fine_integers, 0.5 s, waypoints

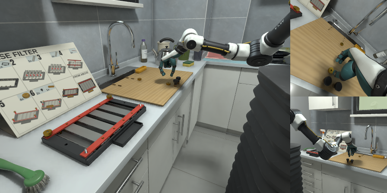R 474 -453 82, 0 1 -100, 98 -21 0, 31, tips 15 24 125, 23 70 125, 6 70 125, -10 40 66, -21 39 60. Base. Camera 344 432 359, 26 -87 -43, -96 -28 -2
47362,-45322,8188,-24384,-19727,-60,3099,1451,2400,12466,2341,6971,12538,638,7028,12539,-975,4002,6605,-2103,3920,5972,0,0,0

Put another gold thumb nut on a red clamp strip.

46630,-45427,3080,-24522,-19653,-26,3266,1535,2313,12466,2340,7025,12539,637,7110,12538,-979,4007,6587,-2073,3922,5972,-3,1,-5
